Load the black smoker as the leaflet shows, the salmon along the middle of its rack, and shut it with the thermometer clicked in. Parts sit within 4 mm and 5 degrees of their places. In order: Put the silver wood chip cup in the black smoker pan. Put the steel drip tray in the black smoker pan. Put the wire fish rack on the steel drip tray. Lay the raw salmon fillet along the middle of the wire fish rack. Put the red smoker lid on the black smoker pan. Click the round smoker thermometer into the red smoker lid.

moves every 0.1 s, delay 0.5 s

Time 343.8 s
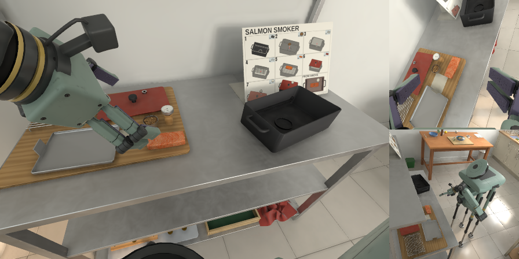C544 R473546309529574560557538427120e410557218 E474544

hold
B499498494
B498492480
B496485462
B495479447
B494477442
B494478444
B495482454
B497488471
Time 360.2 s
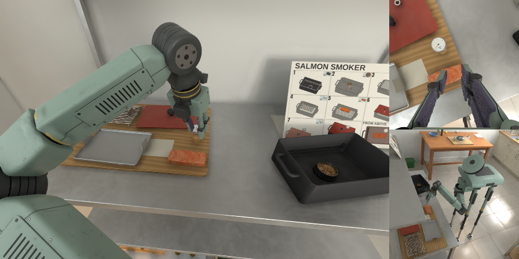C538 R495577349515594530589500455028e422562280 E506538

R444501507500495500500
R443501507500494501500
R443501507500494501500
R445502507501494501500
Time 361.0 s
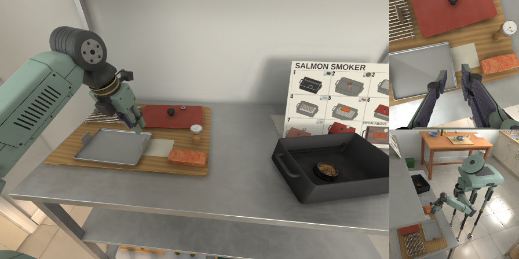C538 R447578355511594532595500470028e415566261 E506538

R447509510500494501500
R456516512501494501500
R468520513501495501500
R480519510
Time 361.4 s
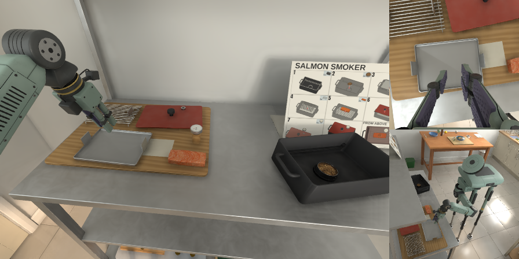C538 R424579358509594533597499477028e415566260 E506538

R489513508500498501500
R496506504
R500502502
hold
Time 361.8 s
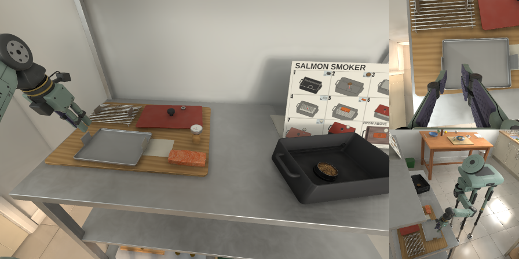C538 R404584361506594534599499485028e415568262 E506538

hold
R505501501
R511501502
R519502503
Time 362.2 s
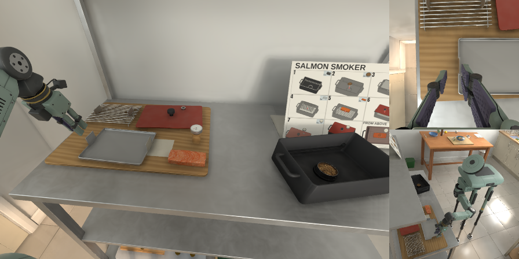C538 R399588364505594534599500487028e415569264 E506538

R525503504
R525505505
R521508505500501500500
R513516507e500512505
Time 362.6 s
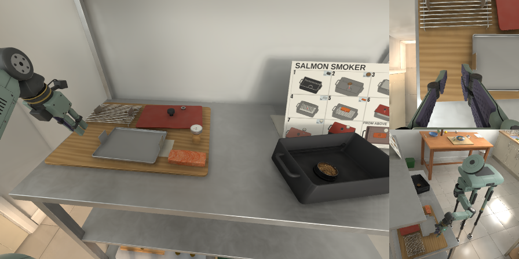C538 R400589364504594534599500487028e415570264 E506538

R505522508
R502522508
R501517507
R501513505
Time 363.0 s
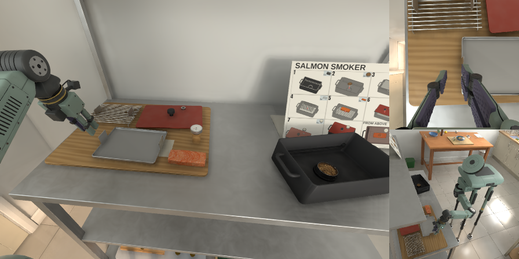C538 R410590366504594534599500487028e415571264 E506538

R500511504
R500506502
hold
hold
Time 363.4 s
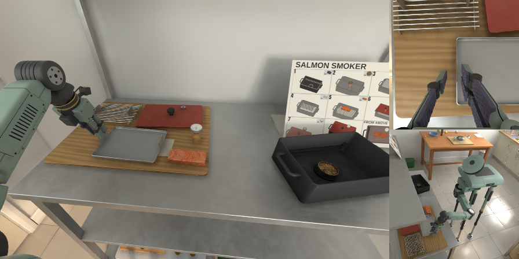C538 R412598369504594534599500487028e415575266 E506538

R500500500500500500472
hold
hold
hold
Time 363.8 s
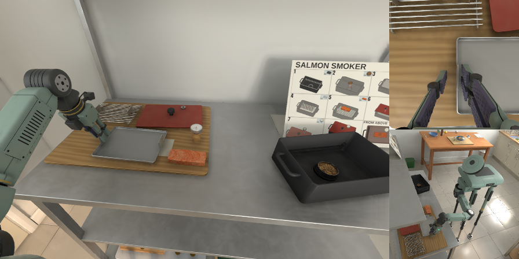C538 R412601371505594534599500487028e415577266 E506538

hold
hold
hold
hold
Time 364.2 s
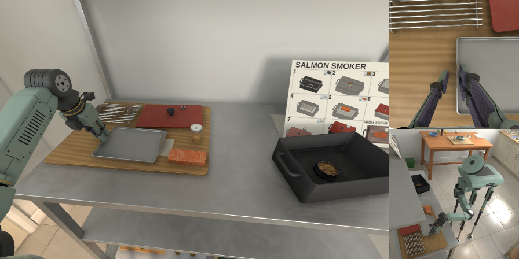C538 R413601371505594534599500487014e415577266 E506538

hold
hold
R500493500
R500485500500500500500
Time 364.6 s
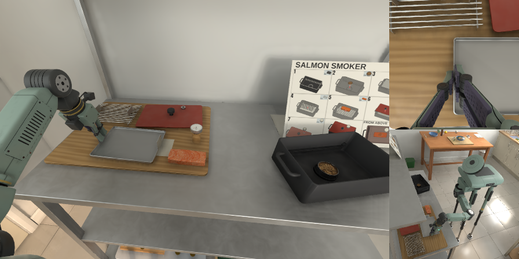C538 R413602371505594534599500487003e415577266 E506538

R500471500
R501461500
R505450499
R511448497500499499500
R526456494500498499500
R539468490500498499500
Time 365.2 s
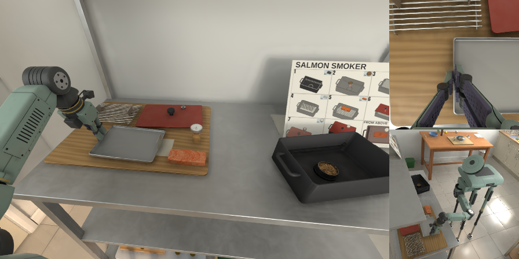C538 R412598370504594534599501487003e415573267 E506538

R549483488500498499500
R554492487500498499500
R556499486499498499500e499499499
R557500486499498499500
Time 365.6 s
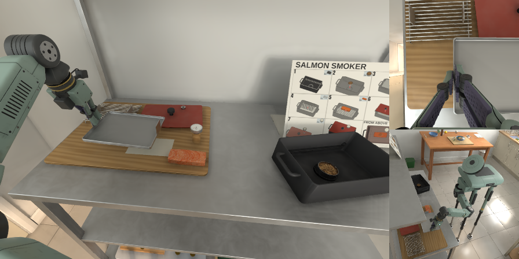C538 R416578370504594534599500487003e418562270 E506538

R556500487499498498500
R557500487500498498500
R558499486500498498500
R557499486500498498500
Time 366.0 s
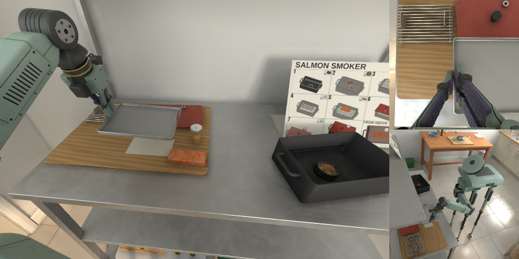C538 R437571365502594535600501491003e418559268 E506538

R556500487499498498500
R557500487499498499500
R557500486500498499500
R556499486500498498500e517484522
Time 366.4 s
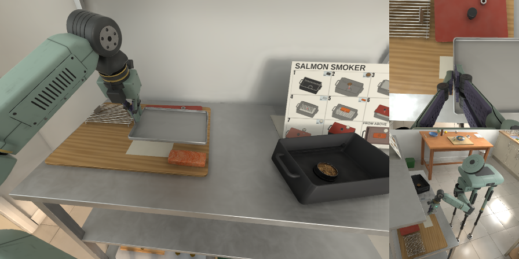C538 R460573360501594535600501495003e420556270 E506538

R557499486500498498500e520483525
R556499487500498499500
R558500486500498499500e527486532
R556499487500498498500e530493537
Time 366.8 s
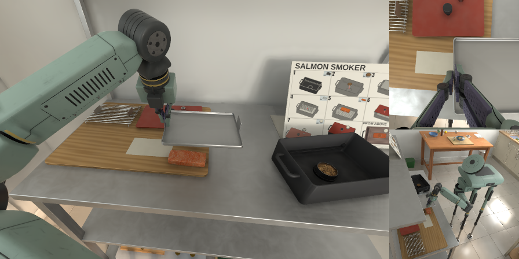C538 R484573354499594534600501499003e425549277 E506538

R556499487499498498500e533492536
R557499487500497499500e538494539
R558499486500498499500e542492536
R555499487500498498500e544495533
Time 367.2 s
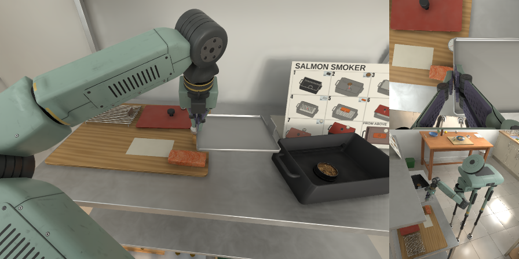C538 R508573349498594534600501502003e435541288 E506538

R555499487500498498500e547497531
R557500486500498498500e552503533
R557502486500498499500e554503529
R554506487500498499500e552499520
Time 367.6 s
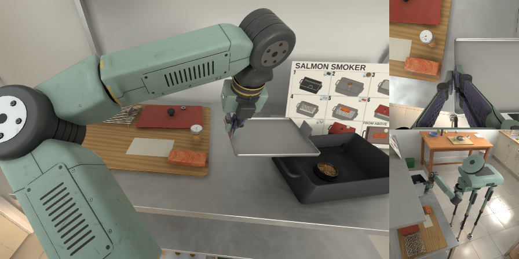C538 R531573343497594534600501507003e451537304 E506538

R548510489501498498500e545496512
R539511491501498498500e537504512
R528510493e528514514
R517508496e518513510
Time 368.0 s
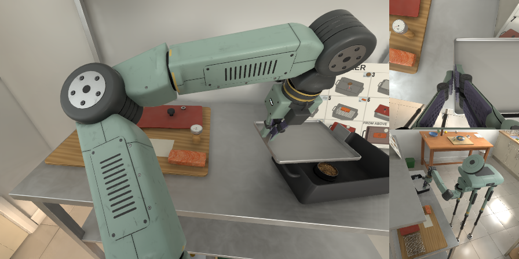C538 R555573338496594534599501510003e473536317 E506538

R508504498
hold
hold
hold
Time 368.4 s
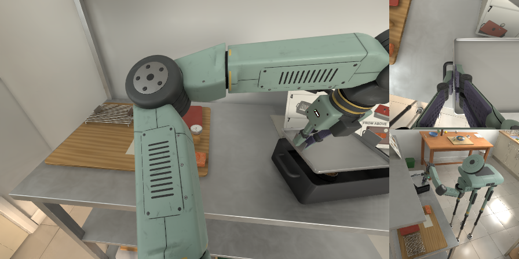C538 R574577334494594534599501514003e490537323 E506538

R501504500501500499500
R501511501502501499500
R501520501
R500527500
